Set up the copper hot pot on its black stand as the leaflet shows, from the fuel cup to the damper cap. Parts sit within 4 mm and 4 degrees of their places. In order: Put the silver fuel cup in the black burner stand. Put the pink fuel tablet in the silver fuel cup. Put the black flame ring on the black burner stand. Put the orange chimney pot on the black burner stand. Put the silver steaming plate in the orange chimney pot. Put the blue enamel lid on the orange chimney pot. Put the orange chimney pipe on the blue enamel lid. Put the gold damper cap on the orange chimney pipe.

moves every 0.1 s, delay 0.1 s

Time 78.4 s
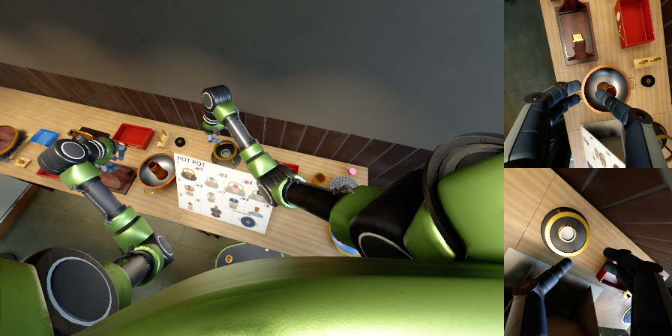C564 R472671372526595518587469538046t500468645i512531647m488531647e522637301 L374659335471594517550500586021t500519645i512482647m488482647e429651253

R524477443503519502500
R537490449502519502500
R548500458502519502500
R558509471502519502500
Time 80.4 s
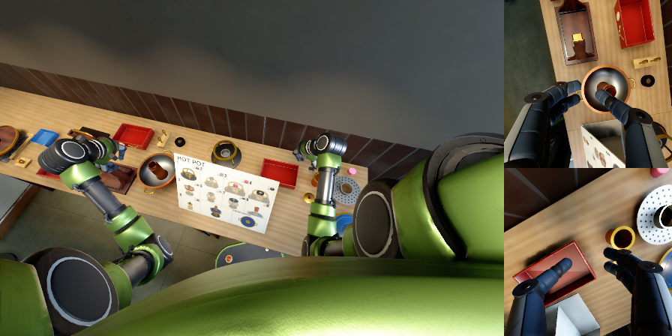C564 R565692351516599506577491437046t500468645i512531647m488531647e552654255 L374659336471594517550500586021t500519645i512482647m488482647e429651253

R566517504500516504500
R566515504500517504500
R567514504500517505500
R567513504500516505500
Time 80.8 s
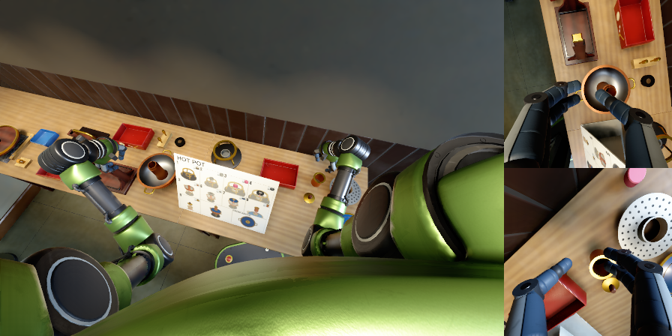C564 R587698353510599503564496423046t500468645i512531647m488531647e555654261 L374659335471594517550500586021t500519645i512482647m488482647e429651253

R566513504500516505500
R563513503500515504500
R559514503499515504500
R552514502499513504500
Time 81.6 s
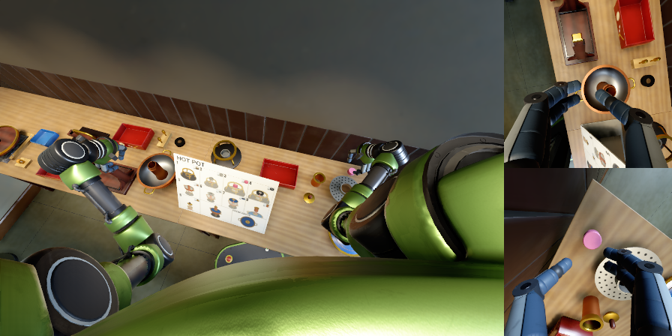C564 R626708356500600500536500407046t500468645i512531647m488531647e572650277 L374659335470594517550500586021t500519645i512482647m488482647e429651253

hold
hold
hold
hold
hold
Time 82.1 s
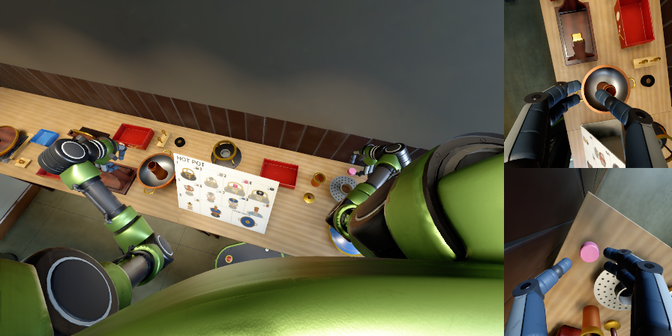C564 R630711356499600500534500406046t500468645i512531647m488531647e575649279 L374659335470594517550500586021t500519645i512482647m488482647e429651253

R499499499
R498499499
hold
hold
hold
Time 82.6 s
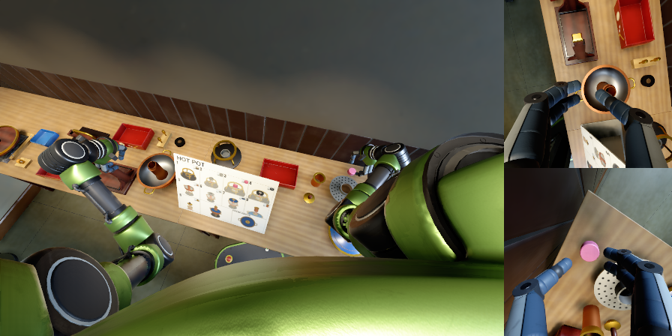C564 R630711356500600500534500406046t500468645i512531647m488531647e575649279 L374659335470594517550500586021t500519645i512482647m488482647e429651253

R499506499
R499512498
R499518498
R500518498500500499500
R500516498
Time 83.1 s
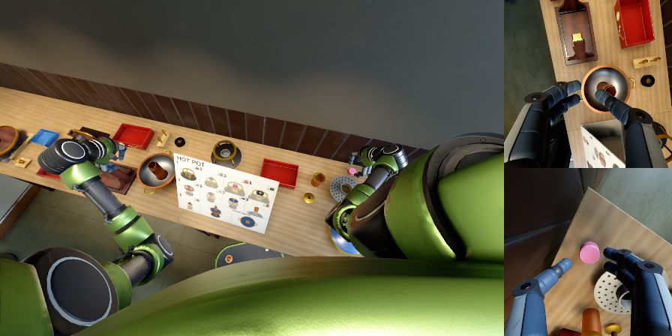C564 R630714355500600500534500406046t500468645i512531647m488531647e575649279 L374659335470594517550500586021t500519645i512482647m488482647e429651253

R500512499
R500508499
R500503499
hold
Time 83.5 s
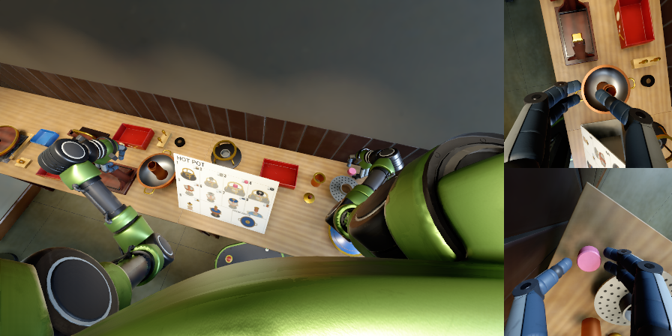C564 R630719355500600499534499406046t500468645i512531647m488531647e575649279 L374659335470594517550500586021t500519645i512482647m488482647e429651253

Rt500504500i500495500m500495500
Rt500512500i500487500m500487500
Rt500512500
Rt500502499i500498499m500498499
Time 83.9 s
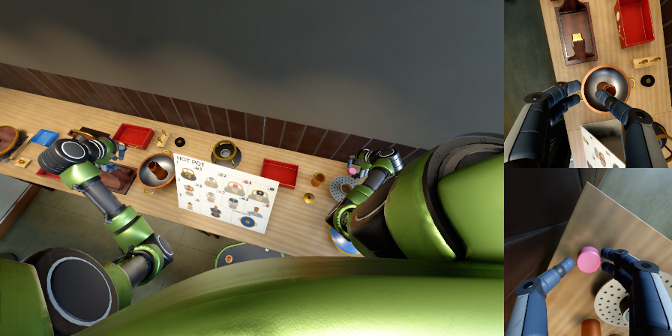C564 R630720355500600500534500406033t500474646i512524647m488524647e575649279 L374659335470594517550500586021t500519645i512482647m488482647e429651253

Rt500504498i500497498m500497498
Rt500508497i500494497m500495497
Rm500494498
hold
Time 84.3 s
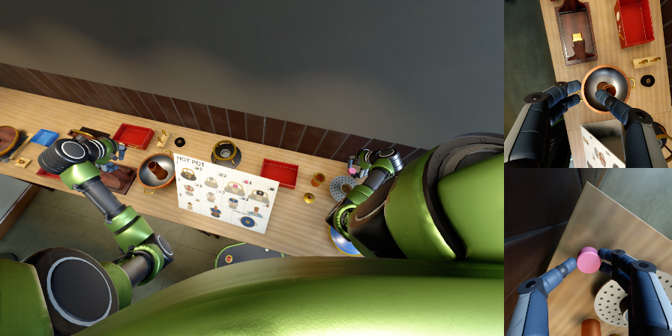C564 R630720355500600500534499406029t500476645i512522646m488522646e575649279 L374659335470594517550500586021t500519645i512482647m488482647e429651253

hold
R496489499500499500500m500494499
R490479498500498500500
R478470497500494500500
R466467494500489500500
R454466492500486500500
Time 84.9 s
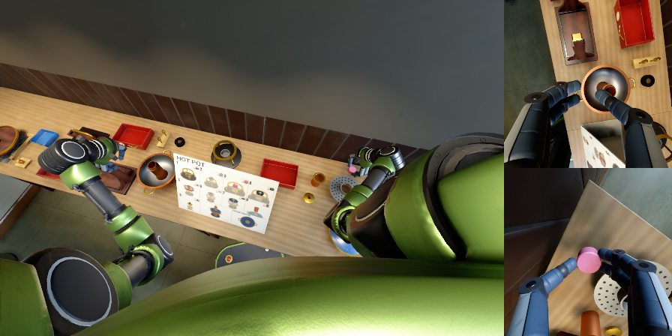C564 R627714355500600500536500407029t500476645i512522646m488522646e572650277 L374659335470594517550500586021t500519645i512482647m488482647e428651253

R446466491500484501500
R441469491500483501500
R439471491500482501500
R438473493500482501500
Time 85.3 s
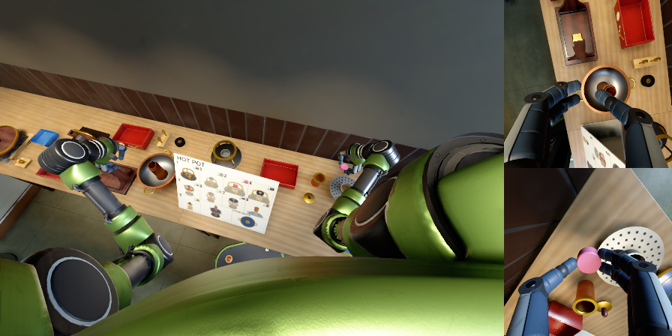C564 R610703353501600500552500415029t500476645i512522646m488522646e564652271 L374659335470594517550500586021t500519645i512482647m488482647e429651253

R438473495500483501500
R438473499500483501500
R439472501500483501500
R439471505500483501500
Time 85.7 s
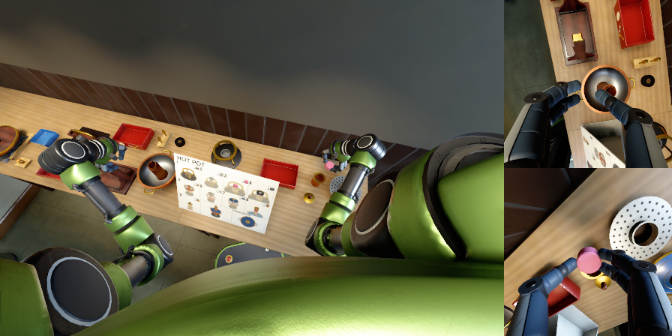C564 R589694351501600500569500428029t500476645i512522646m488522646e557654265 L374659335470594517550500586021t500519645i512482647m488482647e429651253

R440470508500483501500
R441469512500483501500
R442469514500483501500
R443468517500483501500
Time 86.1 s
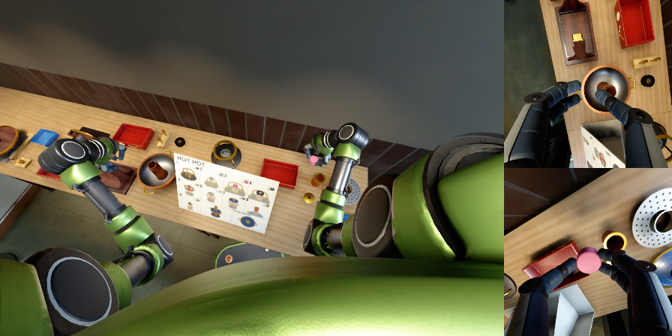C564 R570685353501600500581500441029t500476645i512522646m488522646e556654265 L374659336470594517550500586021t500519645i512482647m488482647e429651253

R443468518500483501500
R444468520500484501500
R445468521500484501500
R445468523500484500500
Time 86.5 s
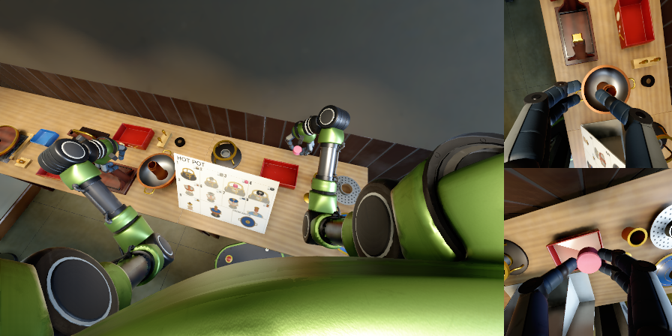C564 R550674359500600500591500459029t500476645i512522646m488522646e555652274 L374659335470594517550500586021t500519645i512482647m488482647e429651253

R444469523500484500500
R443471523500484501500
R442474522500484501500
R440478520500484501500
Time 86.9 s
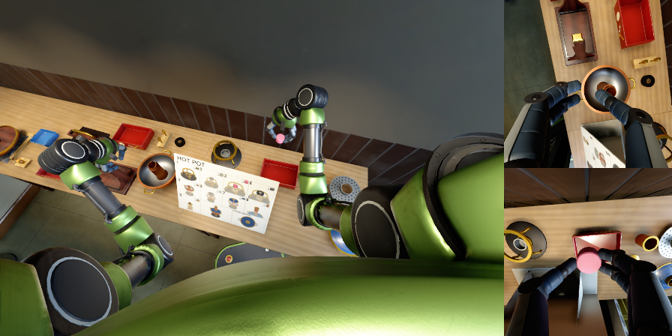C564 R529663368501600500598499479029t500476645i512522646m488522646e551649289 L374659335470594517550500586021t500519645i512482647m488482647e429651253

R439482518500484501500
R437488516500484501500
R436494514500484501500
R435504510501484501500
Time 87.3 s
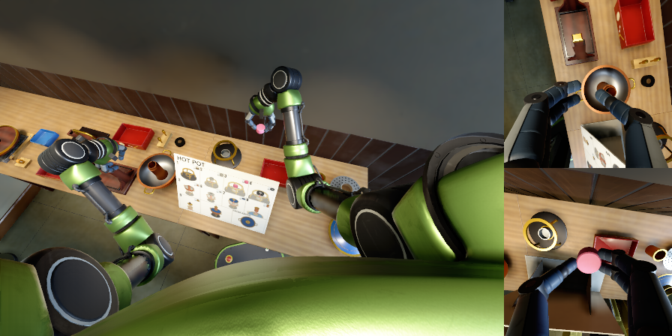C564 R508656375500600499600500498029t500476645i512522646m488522646e543642301 L374659335470594517550500586021t500519645i512482647m488482647e429651253

R437513506501484501500
R441525502501484501500
R446534500500485500500
R454545499500485500500
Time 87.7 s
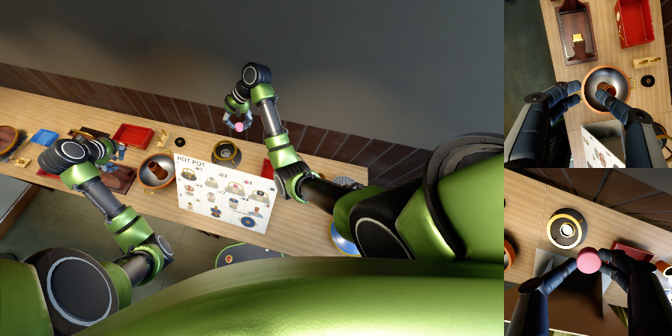C564 R488659378500600500599500515029t500476645i512522646m488522646e533637307 L374659335470594517550500586021t500519645i512482647m488482647e429651253

R462551499500485501500
R472556498501485501500
R481555499501486501500
R489552499501488501500
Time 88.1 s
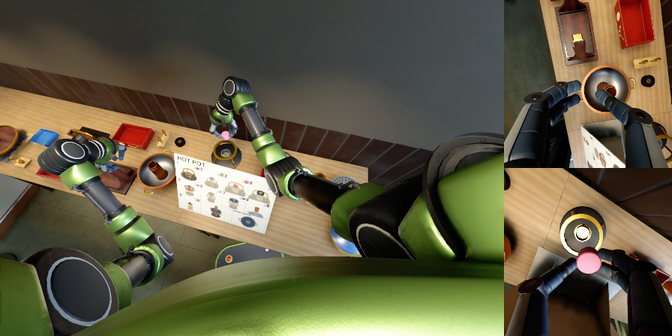C564 R471676378500600499594500535029t500476645i512522646m488522646e527634308 L374659335471594517550500586021t500519645i512482647m488482647e429651253

R494546499500489501500
R497539498500492501500
R499531499500494500500
R501520499
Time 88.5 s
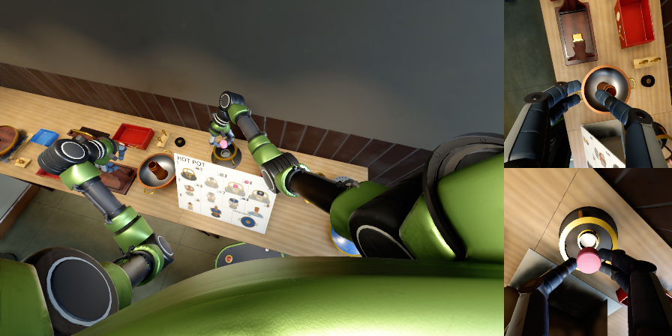C564 R467693378500600499588500547029t500476645i512522646m488522646e524632311 L374659335471594517550500586021t500519645i512482647m488482647e429651253

R501508499
R501501499501500501500
hold
hold
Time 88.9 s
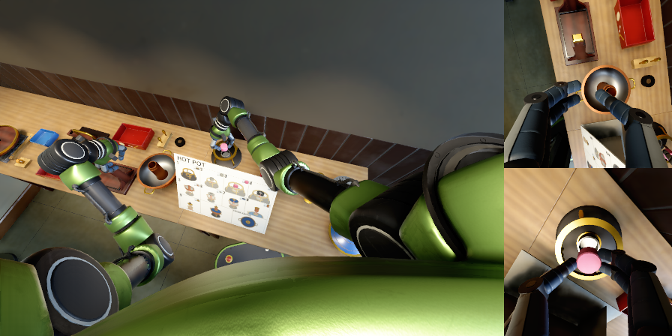C564 R467699378500600499587500550029t500476645i512522646m488522646e524631311 L374659335471594517550500586021t500519645i512482647m488482647e429651253

R502508499
R502517499
R502524499
R501524499
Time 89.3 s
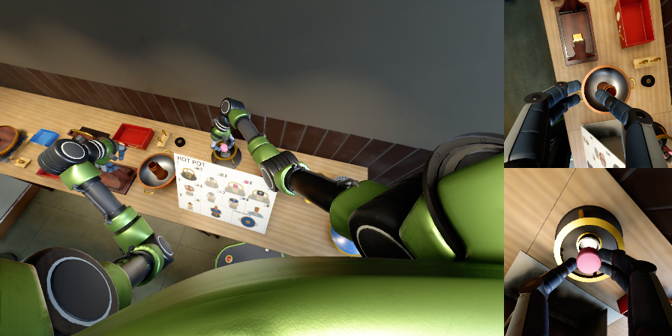C564 R467701378500600500587500550029t500476645i512522646m488522646e524631312 L374659335471594517550500586021t500519645i512482647m488482647e429651253

R502521499
R502516498 L501499499
R501508499
R501503499
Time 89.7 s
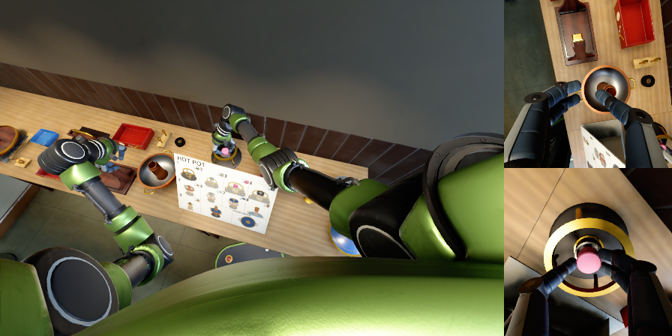C564 R467708378500600500587500550029t500476645i512522646m488522646e523629313 L374659335471594517550500586021t500519645i512482647m488482647e429651253

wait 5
R502499499
hold
hold
Rt500504499i500497499m500497499
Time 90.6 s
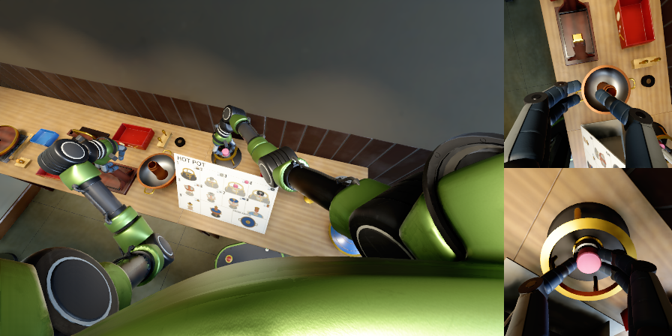C564 R468710378500600500587500550029t500476645i512522646m488522646e523629314 L374659335471594517550500586021t500519645i512482647m488482647e429651253

Rt500499500i500499500m500499500
Rt500498500i500502500m500502500
Rt500498500i500502500m500502500
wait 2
R502497499i500501500m500501500
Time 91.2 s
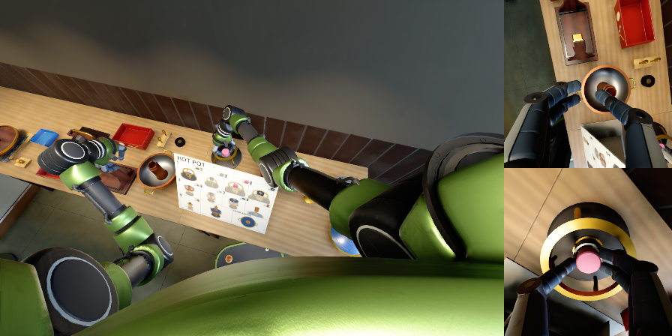C564 R468710378500600500587500550033t500474645i512524646m488524646e523629314 L374659335471594517550500586021t500519645i512482647m488482647e429651253

R502493499
R502486499t500499500i500502500m500503500
R501479499i500502500
R501474499t500498500i500502500m500503500
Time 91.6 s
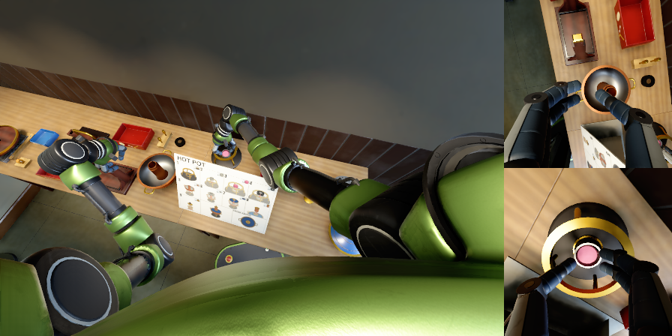C564 R468708378500600500587500550034t500474645i512525646m488525646e523629313 L374659335471594517550500586021t500519645i512482647m488482647e429651253

R501473499i500502500
R501478499t500498500
hold
hold
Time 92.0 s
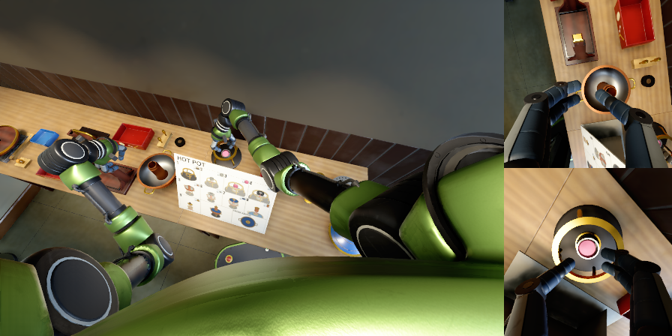C564 R468701378500600500587500550038t500472645i512527646m488527646e524631311 L374659335471594517550500586021t500519645i512482647m488482647e429651253

hold
R501486499501500500500t500495500i500505500m500505500 L497496506500497499500
R502472500502500501500t500487500i500514500m500513500 L493495514499494497500
R503456503504500502500t500484500i500516500m500516500 L489499521499489494500
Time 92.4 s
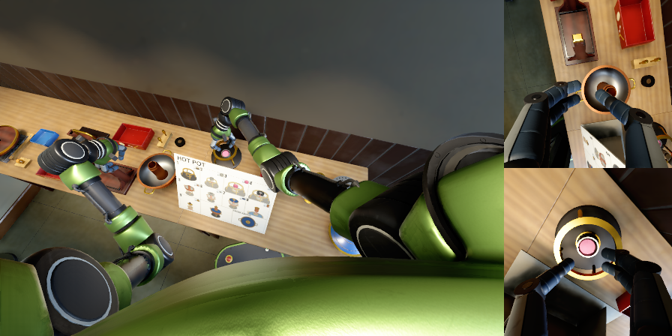C564 R468699378500600500587500550039t500471645i512528646m488528646e524632311 L374659335471594517550500587021t500519645i512482647m488482647e429650253

R507449506505500502500 L487507524498485492500
R515444511506500503500t500494500 L485512525498482491500
R525445513507500503500 L485513525499481491500
R536448515508501504500 L484513524499481491500
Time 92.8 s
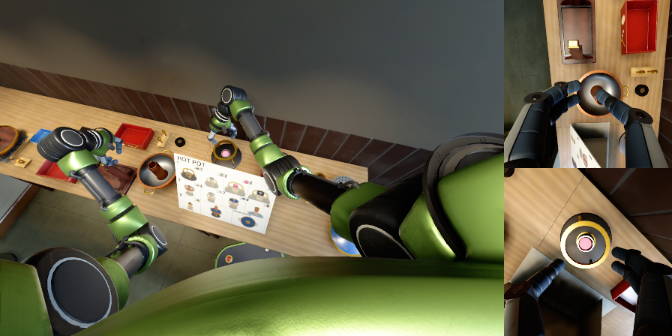C564 R469684379498600505587500550069t500456645i512542646m488542647e526634309 L370660342476596512538498592021t500519645i512482647m488482647e424647261

R543452514509502505500 L485512523499481491500
R548454514511503506500 L486512523499481492500
R550457512512504506500 L487512523499481492500
R552460512514505506500 L488512524499481492500
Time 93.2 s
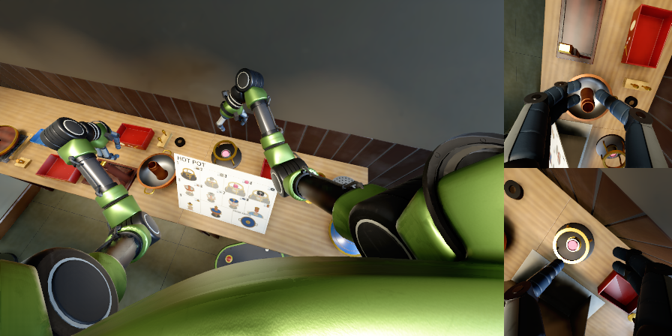C564 R482665385492598517588499548071t500455645i512544646m488544646e533636308 L364665352486599504513497599021t500519645i512482647m488482647e419643268

R553465510514505507500 L489511524499482492500
R550480505515506507500 L490510522499482492500
R544499499515506507500 L492509520499484493500
R529518492514506506500 L495506513500489495500
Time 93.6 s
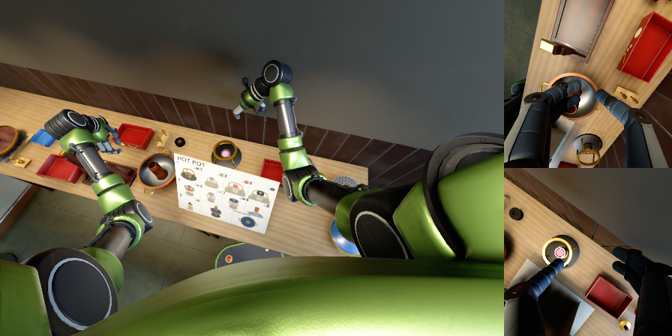C564 R500653390485593534591499542071t500455645i512544646m488544646e542641304 L360670360496600500490499600021t500519645i512482647m488482647e414638275

R515530488513506506500
R505533487511505505500
R502529488509504504500
R501518492506503502500
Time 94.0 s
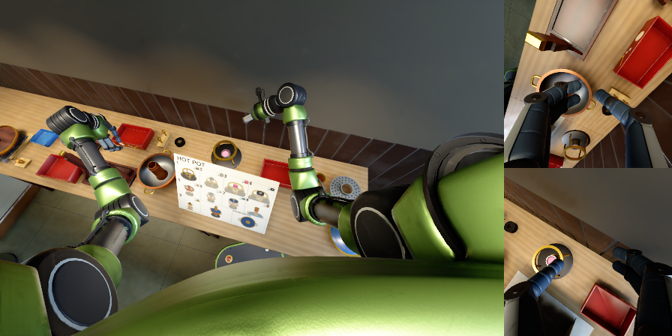C564 R507661387482585549593500536071t500455645i512544646m488544646e547648288 L359671364500600500481500598021t500519645i512482647m488482647e412635278

hold
hold
hold
hold
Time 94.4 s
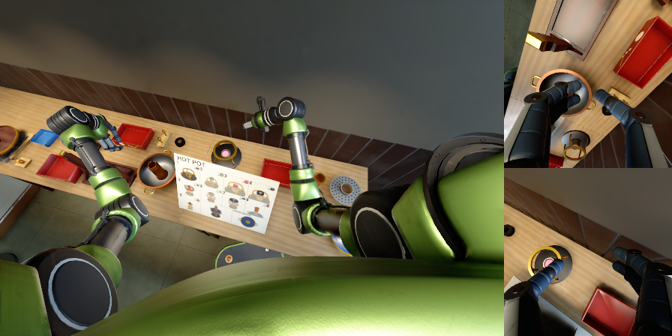C564 R507665386481582554594500533071t500455645i512544646m488544646e549650282 L359672364500600500481500598021t500519645i512482647m488482647e412636278

hold
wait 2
L502498499
hold
hold
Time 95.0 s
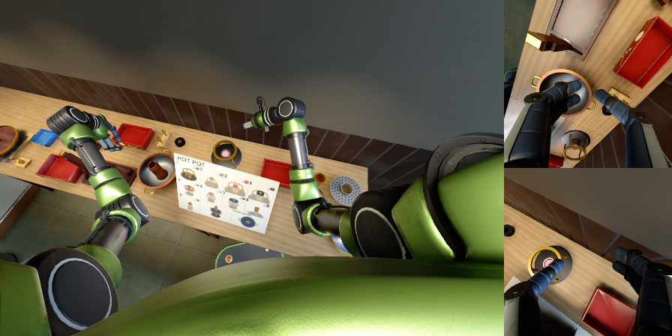C564 R507665386481582554594500533071t500455645i512544646m488544646e549650282 L359671364500600500481500598021t500519645i512482647m488482647e412636278

L501499499
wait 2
B499502497
B496508487
B491518472
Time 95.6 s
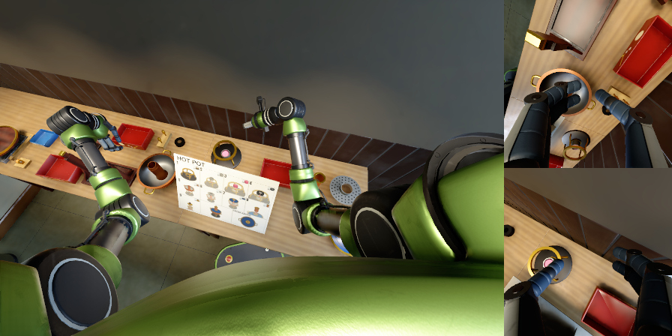C564 R507665386481582553594500533071t500455645i512544646m488544646e548650282 L359671363500600500481500598021t500519645i512482647m488482647e412636278

B487529457
R498498496 B483537445
R497498496501500500500 B481544435
B479549428
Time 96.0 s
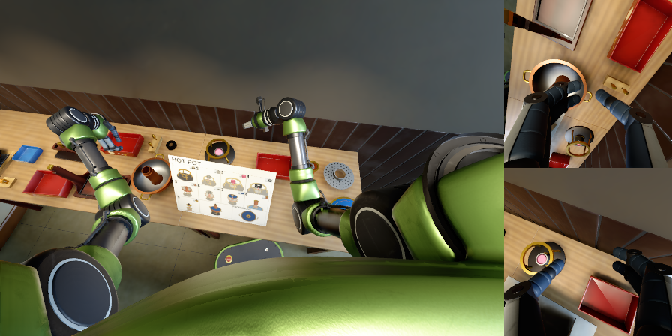C564 R507665385481582553594500533071t500455645i512544646m488544646e548651284 L358671363500600500481500598021t500519645i512482647m488482647e412636277

B478552423
B478551422
B479550424
B480546430
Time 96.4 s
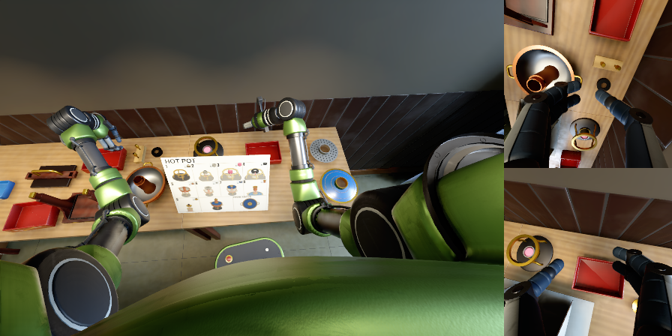C564 R507665386481582554594500533071t500455645i512544646m488544646e549651286 L359671364500600500481500598021t500519645i512482647m488482647e413636278

B482541438
B485533449
B489525462
B493515477
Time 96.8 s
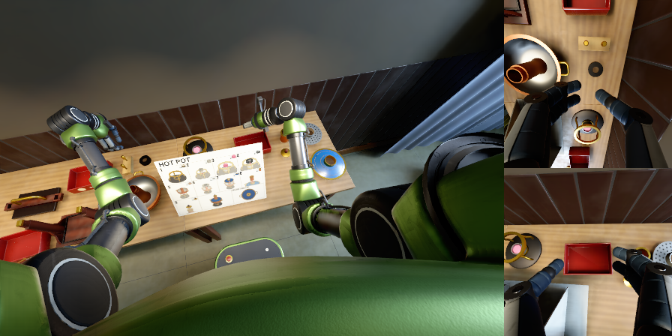C564 R507665386481582554594499533071t500455645i512544646m488544646e550651285 L359671364500600500481500598021t500519645i512482647m488482647e413636279

hold
hold
hold
hold
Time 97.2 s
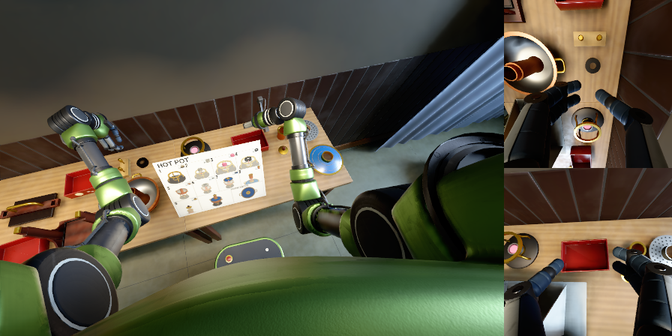C564 R507665386481582554594500533071t500455645i512544646m488544646e549651282 L359671364500600500481500598021t500519645i512482647m488482647e412636279

hold
hold
hold
hold
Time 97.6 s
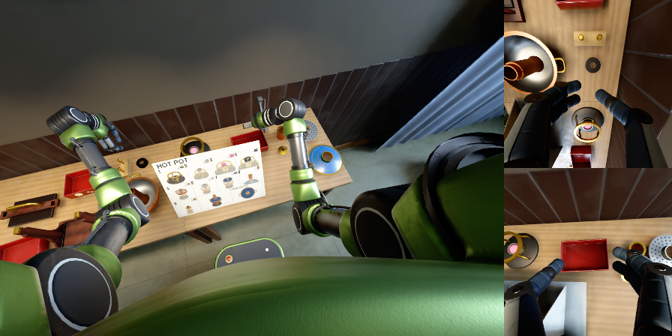C564 R507665386481582554594500533071t500455645i512544646m488544646e549651282 L359671364500600500481500598021t500519645i512482647m488482647e412636278

hold
hold
hold
hold
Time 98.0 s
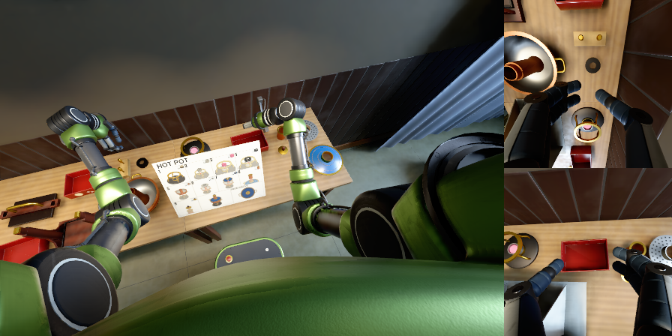C564 R507665386481582554594500533071t500455645i512544646m488544646e549651282 L359671364500600500481500598021t500519645i512482647m488482647e412636278

L500510499500501500500
L499523499500503499500
L498541499499506499500
L497553499499508499500
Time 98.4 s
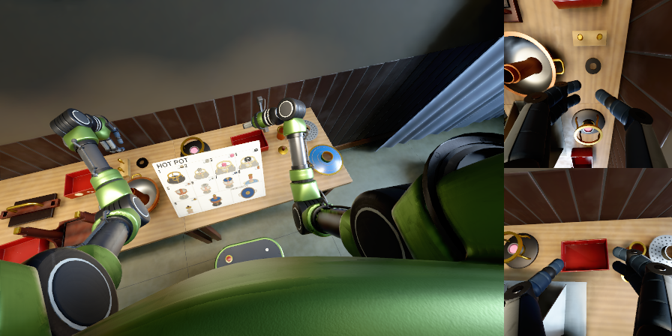C564 R507665386481582554594500533071t500455645i512544646m488544646e549651282 L359676364501600500483500599021t500519645i512482647m488482647e412636278

L498559498500508500500
L498559497501508500500
L499554496501507501500
L499548496501506501500
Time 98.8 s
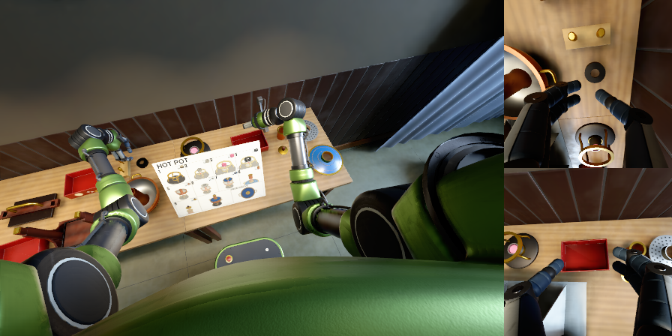C564 R507665386481582554594500533071t500455645i512544646m488544646e549651282 L358694363501600499491501600021t500519645i512482647m488482647e411636277

L500540497501504501500
L501532498
L501519499501501501500
L501508499
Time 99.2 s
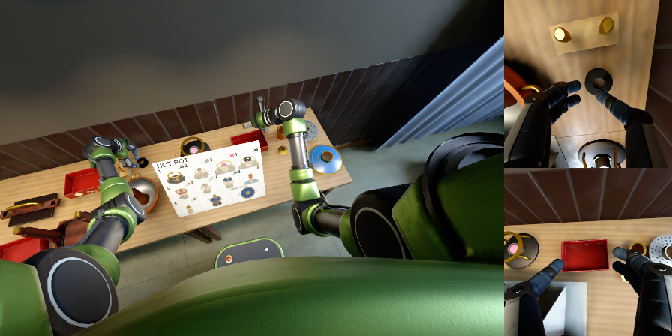C564 R507665386481582554594500533071t500455645i512544646m488544646e549651282 L357710363501600500497500600021t500519645i512482647m488482647e410634279

hold
hold
hold
L501505500
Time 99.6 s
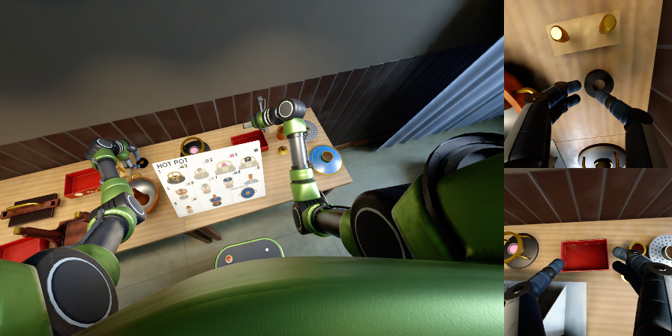C564 R507665386481582554594500533071t500455645i512544646m488544646e549651282 L357712363500600500498500600021t500519645i512482647m488482647e410634279

L501512500
L501518500
L501519500
L501516500
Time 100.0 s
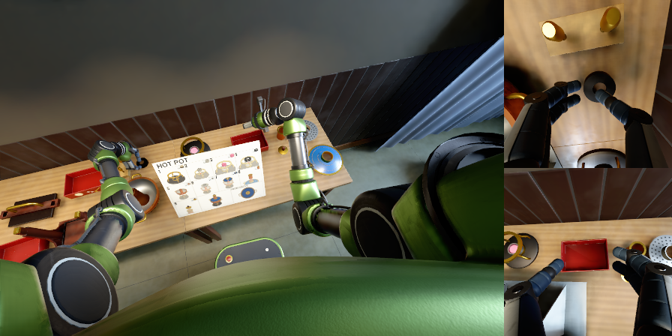C564 R507665386481582554594500533071t500455645i512544646m488544646e549651282 L357715363500600500498500600021t500519645i512482647m488482647e409633280

L501512499500500500500
L502507498
hold
hold
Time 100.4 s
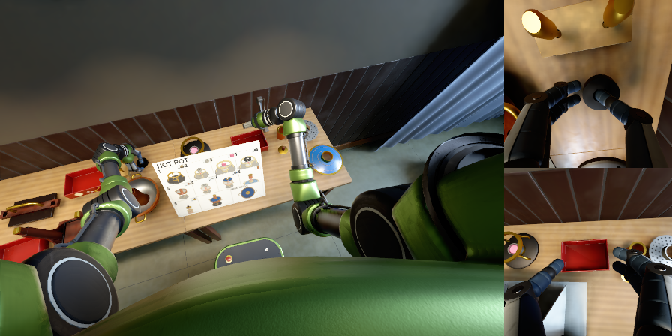C564 R507665386481582554594500533071t500455645i512544646m488544646e549651282 L357720363500600500497500600021t500519645i512482647m488482647e407630282

L501499499t500496500i500504500m500504500
Lt500495500i500505500m500505500
Lt500495500i500505500m500505500
Lt500495500i500505500m500505500
Lt500497500i500505500m500505500
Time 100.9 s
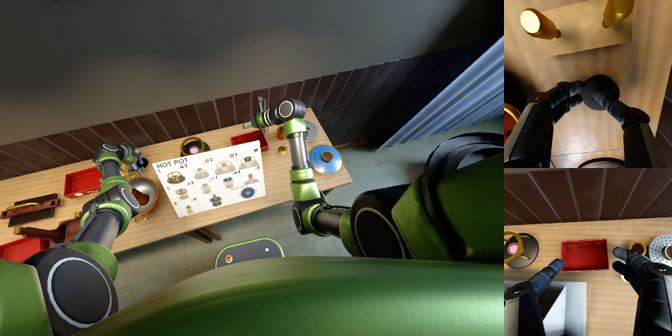C564 R507665386481582554594500533071t500455645i512544646m488544646e549651282 L357721363500600500497500600013t500515646i512486647m488485647e407630283

Lt500499500i500501500m500501500
Lt500495497i500503498m500503498
Lt500490496i500506497m500506497
Lt500488495i500508497m500508497
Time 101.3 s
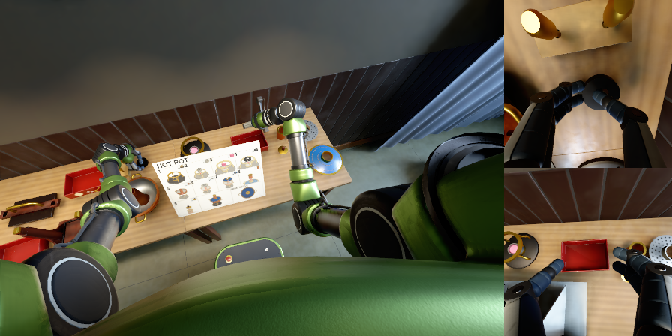C564 R507665386481582554594500533071t500455645i512544646m488544646e549651282 L357721363500600500497500600011t500515646i512487647m488487647e407630283

Lt500490496i500508497m500508497
hold
Li500509497m500509497
hold
